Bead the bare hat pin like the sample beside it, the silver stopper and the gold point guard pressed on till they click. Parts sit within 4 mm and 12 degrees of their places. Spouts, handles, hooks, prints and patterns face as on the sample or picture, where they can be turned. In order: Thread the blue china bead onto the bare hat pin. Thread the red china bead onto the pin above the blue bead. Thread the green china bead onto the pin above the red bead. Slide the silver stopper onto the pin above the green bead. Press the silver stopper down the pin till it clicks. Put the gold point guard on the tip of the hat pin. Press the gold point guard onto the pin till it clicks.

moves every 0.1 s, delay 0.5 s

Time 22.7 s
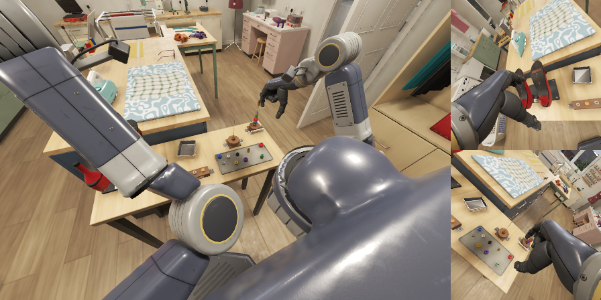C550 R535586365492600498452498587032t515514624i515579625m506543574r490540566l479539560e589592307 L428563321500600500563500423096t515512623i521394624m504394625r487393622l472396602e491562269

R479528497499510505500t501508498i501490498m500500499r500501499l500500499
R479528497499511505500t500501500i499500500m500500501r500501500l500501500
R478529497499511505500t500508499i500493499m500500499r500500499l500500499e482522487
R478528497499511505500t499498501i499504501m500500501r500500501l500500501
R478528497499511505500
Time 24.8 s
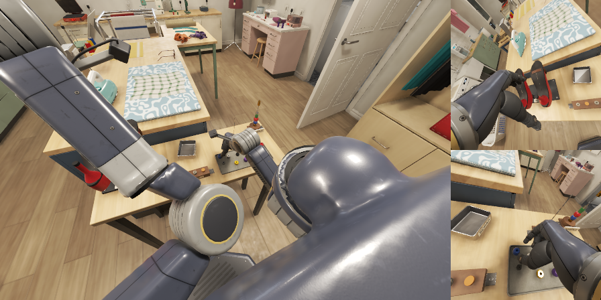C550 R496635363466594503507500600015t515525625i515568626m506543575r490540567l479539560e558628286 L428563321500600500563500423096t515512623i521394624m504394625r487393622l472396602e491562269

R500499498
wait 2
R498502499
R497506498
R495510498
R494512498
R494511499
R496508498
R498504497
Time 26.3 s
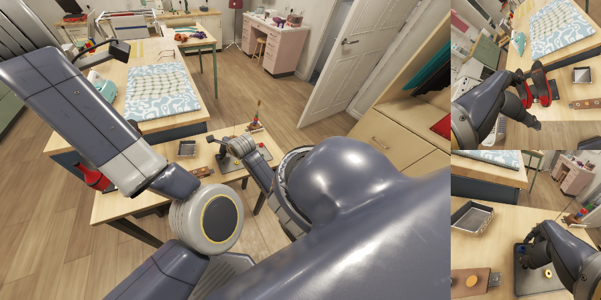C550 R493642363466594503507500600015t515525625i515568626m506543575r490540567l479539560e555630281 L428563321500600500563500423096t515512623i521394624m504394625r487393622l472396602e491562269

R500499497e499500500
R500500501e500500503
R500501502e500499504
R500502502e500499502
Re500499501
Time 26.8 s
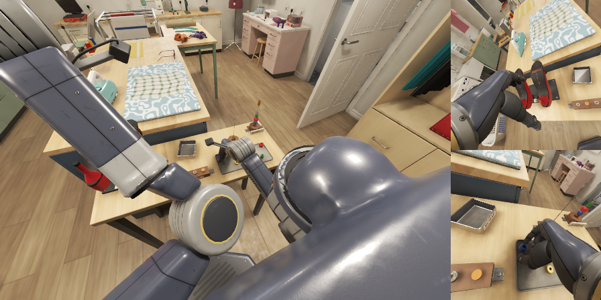C550 R493642360466594503507500600015t515525625i515568626m506543575r490540567l479539560e554630278 L428563321500600500563500423096t515512623i521394624m504394625r487393622l472396602e491562269

hold
hold
Rt500506500i500495500
R501500499
Rt500506500i500494500
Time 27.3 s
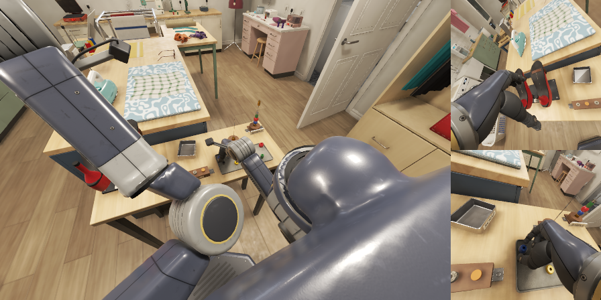C550 R493643361466594502507500600015t515525625i515568626m506543575r490540567l479539560e555630279 L428563321500600500563500423096t515512623i521394624m504394625r487393622l472396602e491562269

Rt500505500i500494500
R500499498500500499500t501504499i501495499m500500499r500500499l500500499
Rt501509497i501491497m500500497r500500497l500500498
R500500499t501515495i502486495l501500497
Rm500500497r500500497
Rt502516495i503486495m500500497r500500497l501501497
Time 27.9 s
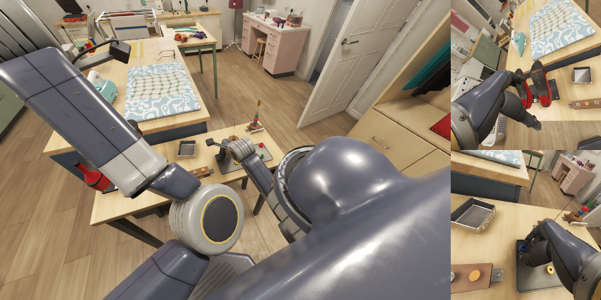C550 R493643361466594503507500600008t515530625i515564626m506543574r490540567l479539560e555630279 L428563321500600500563500423096t515512623i521394624m504394625r487393622l472396602e491562269

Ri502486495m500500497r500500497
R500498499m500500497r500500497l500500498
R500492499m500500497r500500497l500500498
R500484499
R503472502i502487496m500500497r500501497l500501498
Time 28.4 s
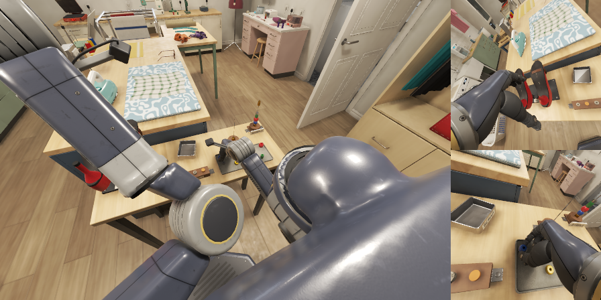C550 R493643361466594502507500600006t515532624i516562625m506543570r490540562l479540556e555630279 L428563321500600500563500423096t515512623i521394624m504394625r487393622l472396602e491562269

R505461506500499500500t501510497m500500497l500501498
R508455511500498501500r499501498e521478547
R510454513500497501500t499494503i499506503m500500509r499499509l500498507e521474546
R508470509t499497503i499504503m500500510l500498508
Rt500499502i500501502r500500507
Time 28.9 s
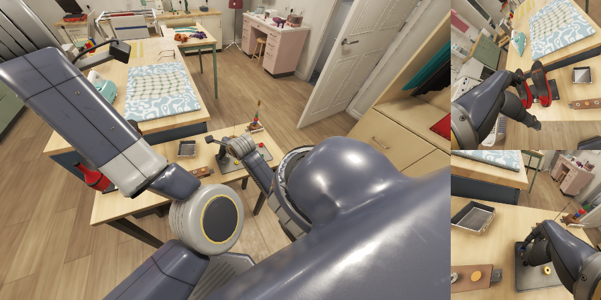C550 R494636361467594502507500600000t516541622i517553622m506544566r491540558l479540553e557629285 L428563321500600500563500423096t515512623i521394624m504394625r487393622l472396602e491562269

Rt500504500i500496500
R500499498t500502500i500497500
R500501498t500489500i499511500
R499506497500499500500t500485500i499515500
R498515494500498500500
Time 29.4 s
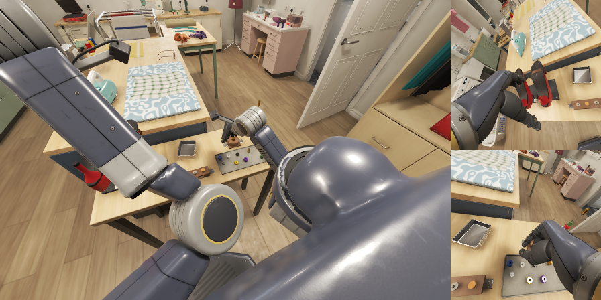C550 R497619366466594501504500600000t515538625i516556626m507543574r490540566l478539559e564620302 L428563321500600500563500422096t515512623i521394624m504394625r487393622l472396602e491562268

R498522491501498500500
R498526489501498500500
R498527489500497500500e490513468
R498522491e492509476
R498514493500498500500
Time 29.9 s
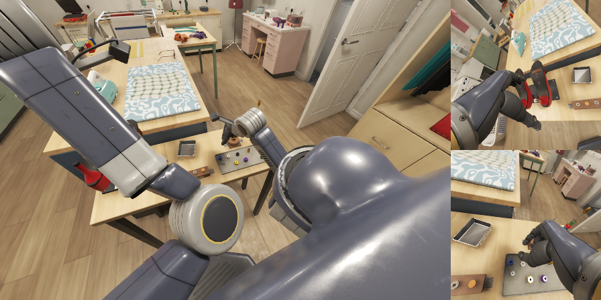C550 R497622365466594500502500600013t515527625i515567626m507544574r490540566l478539560e563622299 L428563321500600500563500423096t515512623i521394624m504394625r487393622l472396602e491562269

R499507496
hold
hold
hold
hold
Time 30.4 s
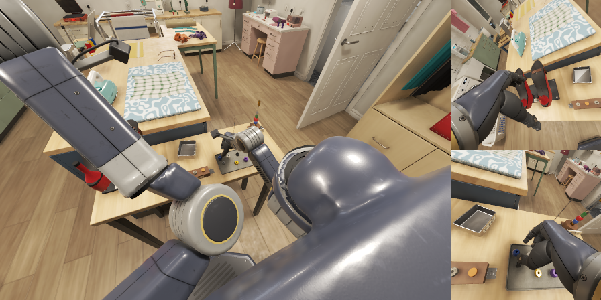C550 R496635361465594499498500600016t515525624i515569626m507544574r490540566l478539560e558629284 L428563321500600500563500423096t515512623i521394624m504394625r487393622l472396602e491562269

R499503498
R498508498
R496513499
R495516499
R495514499
R496510499
hold
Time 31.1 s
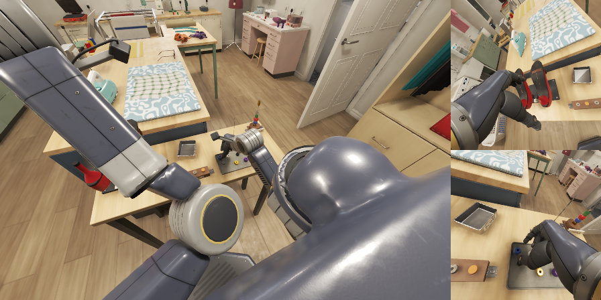C550 R495636361465594499498500600016t515525624i515569626m507544574r490540566l478539560e556629282 L428563321500600500563500423096t515512623i521394624m504394625r487393622l472396602e491562269

R500501498
hold
hold
R500500499501501499500t500505500i500495500
Rt500506500i500494500
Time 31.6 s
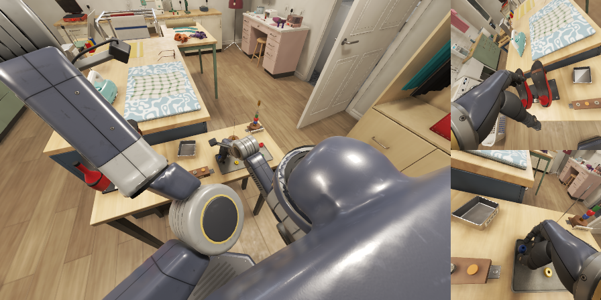C550 R493644361465594499498500600016t515525624i515569626m507544574r490540566l478539560e553631277 L428563321500600500563500423096t515512623i521394624m504394625r487393622l472396602e491562269

R500500499500500500500i500494500
Rt500504500i500494500
Rt500501500i500498500
Rt500506498i501493498m500500499r500500499l501500499
Rt501512496i502488496m500500497r500500497l501500497
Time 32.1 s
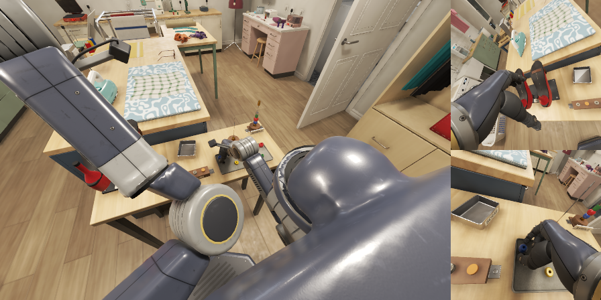C550 R493644361466594500499499600012t515528624i515566626m507544574r490540566l478539560e552631277 L428563321500600500563500423096t515512623i521394624m504394625r487393622l472396602e491562269

Rt501515495i502486495
Rm500500497r500500497l501500497
Rt501515496i502486495m500500497r500500497
R500498498m500500497r500500497l500500498
R500492498m500500497r500500497l500500498
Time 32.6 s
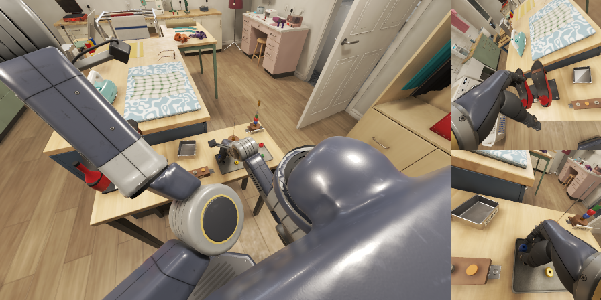C550 R493644361466594500498500600007t515531624i515561626m507544573r490540565l479539558e552631277 L428563321500600500563500423096t515512623i521394624m504394625r487393622l472396602e491562269

R500484499
R503472502m500500497r500501497l500501498e518490530
R505461506e524484542
R508454510m500500497l500501498e523478548
R510452514e520474549
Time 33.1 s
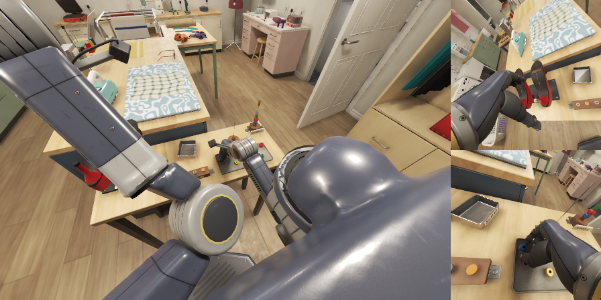C550 R493643361466594500498500600006t515531624i515561625m507544568r490540560l479539554e552631278 L428563321500600500563500423096t515512623i521394624m504394625r487393622l472396602e491562269

R512452516m500501498r500501499l500501499e517471546
R513454517e515470541
R516458521
R519462525r499501499l500501500
R520471526
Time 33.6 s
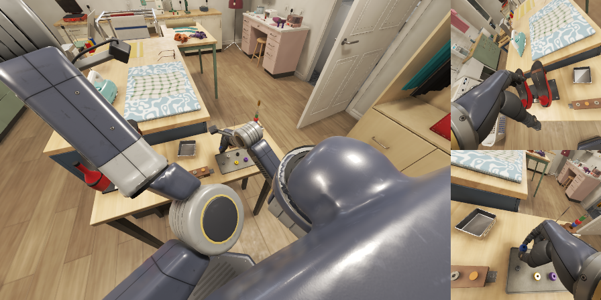C550 R497622366466594500498500600006t515531624i515561625m507544564r490541557l479540552e563622299 L428563321500600500563500423096t515512623i521394624m504394625r487393622l472396602e491562269

R519481525
R517489522
R514493517e506491504
R510497512e505493502
R507498508
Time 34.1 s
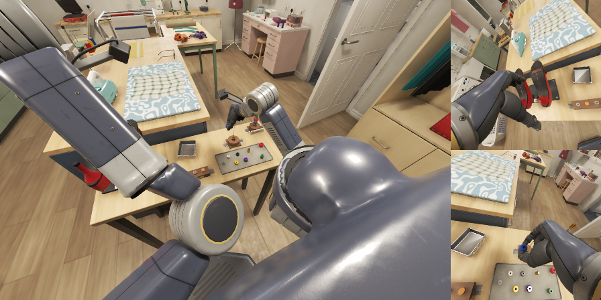C550 R505602377466594500498500600007t515531624i515561625m507545563r490542556l478542551e569607316 L428563321500600500563500423096t515512623i521394624m504394625r487393622l472396602e491562269

hold
hold
hold
hold
hold
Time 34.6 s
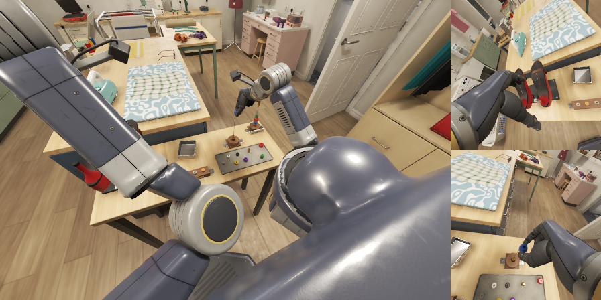C550 R512598387466594499498500600007t515531624i515561625m507545563r490542556l478542551e572602319 L428563321500600500563500423096t515512623i521394624m504394625r487393622l472396602e491562268

R496501499
R493503499500499501500
R492505499
R494505499
R497505499
R499506499
R500507499
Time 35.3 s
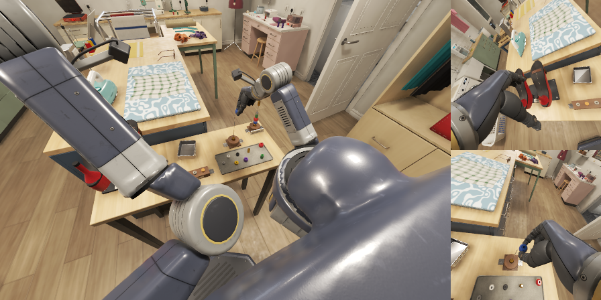C550 R511599388465594499498500600007t515531624i515561625m507545563r490542556l478542551e571603319 L428563321500600500563500423096t515512623i521394624m504394625r487393622l472396602e491562269

R500509499
R500512498
R500518498
R500527499
R499536499e496518481
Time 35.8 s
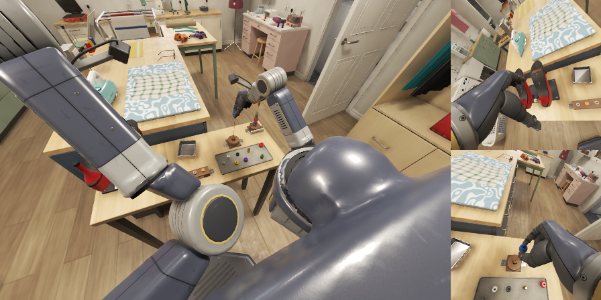C550 R510602388465594499497500600007t515531624i515561625m507545563r490542556l478542551e570605317 L428563321500600500563500423096t515512623i521394624m504394625r487393622l472396602e491562268

R500540499e495519478
R500540498e493519478
R500536498e492516481
R500529499e493512485
R500520499
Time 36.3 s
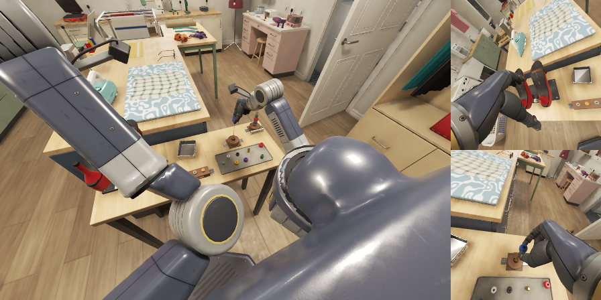C550 R510614388465594499497500600007t515531624i515561625m507545563r490542556l478542551e568612310 L428563321500600500563500423096t515512623i521394624m504394625r487393622l472396602e491562269

R500512498
hold
R500500499
hold
hold
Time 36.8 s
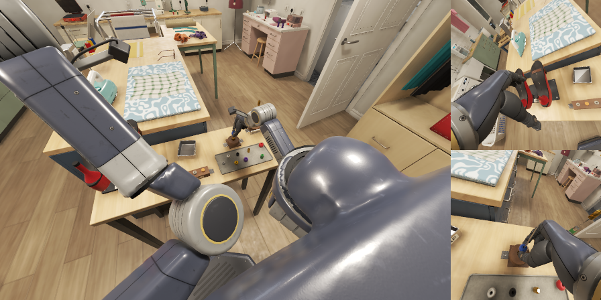C550 R510633388465594499497500600007t515531624i515561625m507545563r490542556l478542551e564620301 L428563321500600500563500423096t515512623i521394624m504394625r487393622l472396602e491562269

Rt502511497i502489497r500501500
R501499499t501504499i501496499r500501500
Rt500499500i500501500r500499500
R503499499t499498500i499502500r500499500
R508499498t499497500i499503500
R516499498t500496500i500504500
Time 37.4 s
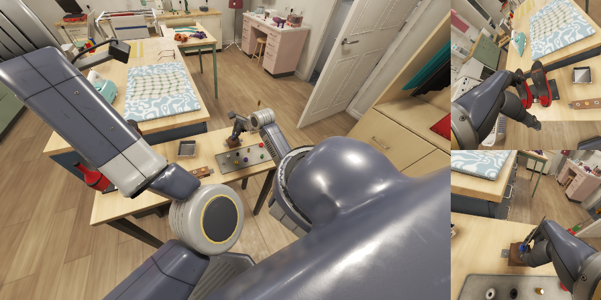C550 R510635388465594499497500600007t515531624i515561625m507545563r490543556l478542551e564621300 L428563321500600500563500423096t515512623i521394624m504394625r487393622l472396602e491562269

R528499497t500494500i500506500m500498503r500500503l501498502
R539499495t500496500m500499504r500499504l500499503
R546499490m500498508r500499507l500498505
R548500487500501499500m499500506e499507480
R546500486m499500503r500499505l500500502e489510485
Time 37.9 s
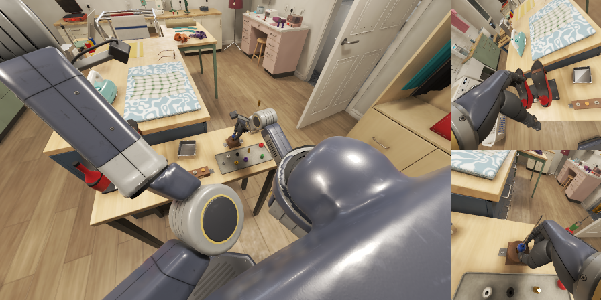C550 R515635388465594499497500600014t515527624i515566626m507545563r490542556l478542551e565621299 L428563321500600500563500423096t515512623i521394624m504394625r487393622l472396602e491562269

R541500487m500500502r500500502l501500502e484510491
R531500490m500500502r500500502e486507497
R520500493m500500502e491504500
R509499496m500501502l500500501e496502502
Rl500500501
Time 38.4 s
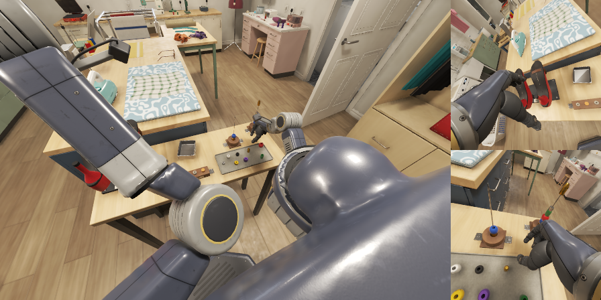C550 R537635383466594500499500600018t515523624i515570626m506543571r490540564l478540557e564624289 L428563321500600500563500423096t515512623i521394624m504394625r487393622l472396602e491562269

R500499499
hold
hold
hold
R498503499
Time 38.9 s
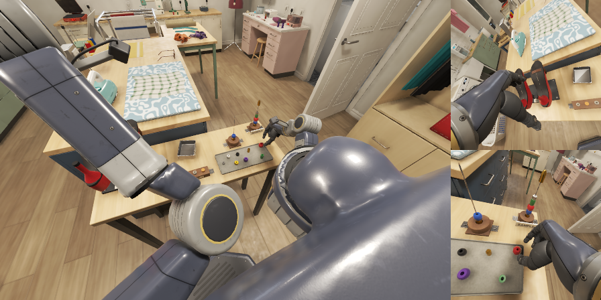C550 R547635380466594500498500600018t515523624i515570626m506544574r490540566l478539559e560627288 L428563321500600500563500423096t515512623i521394624m504394625r487393622l472396602e491562269

R496507499e492503499
R495511499e487505499
R494512499e488505498
R495512499
R497509499
R498504496
R499500493
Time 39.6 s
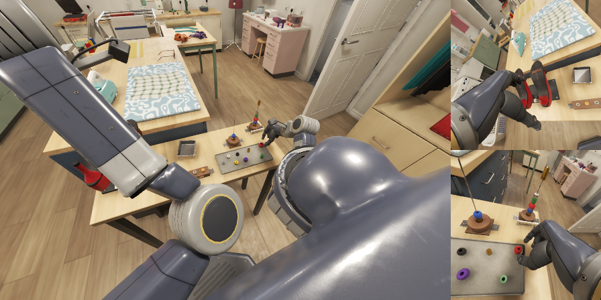C550 R545639381466594499498500600018t515523624i515570626m506544574r490540566l478539559e557628287 L428563321500600500563500423096t515512623i521394624m504394625r487393622l472396602e491562269

R500499492
R500499491
R500499491e491502498
R500499493500499500500e491502499
R499499498
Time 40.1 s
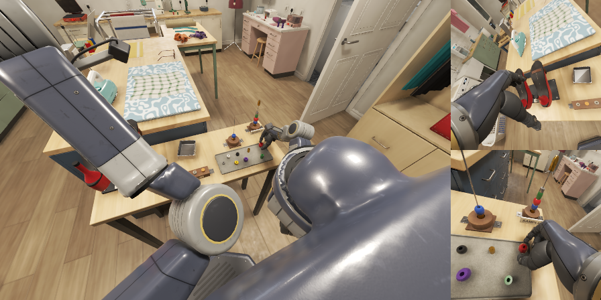C550 R544643379466594499498500600018t515523624i515570626m506544574r490540566l478539559e554630285 L428563321500600500563500423096t515512623i521394624m504394625r487393622l472396602e491562269

R500499502
R500501503
R500503502
hold
hold
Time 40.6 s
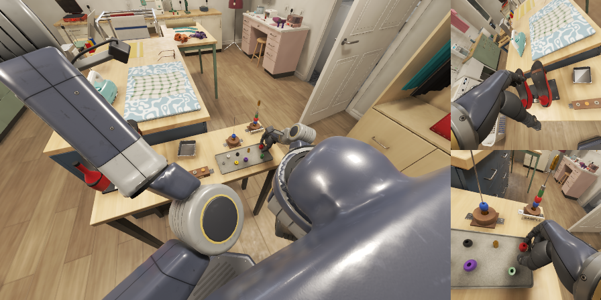C550 R544643377466594499498500600018t515523624i515570626m506544574r490540566l478539559e550631284 L428563321500600500563500423096t515512623i521394624m504394625r487393622l472396602e491562269

hold
R500500498t500505500i500493500
R500501499500501500500
Rt500505500i500493500
R499500499t500505500i500493500
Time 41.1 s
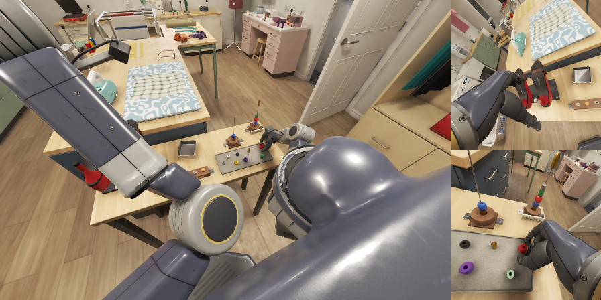C550 R544644378466594499498500600018t515523624i515570626m506544574r490540566l478539559e551631284 L428563321500600500563500423096t515512623i521394624m504394625r487393622l472396602e491562269

Rt500502500i500496499
Rt501507498i502491497m500500499r500500498l501500499
Rt501513496i502487495m500500497r500500497l501500497
Rr500500497
Rt501508498i501493498m500500497r500500497l501500498
Rt501506498i501495498m500500497r500500497l500500498
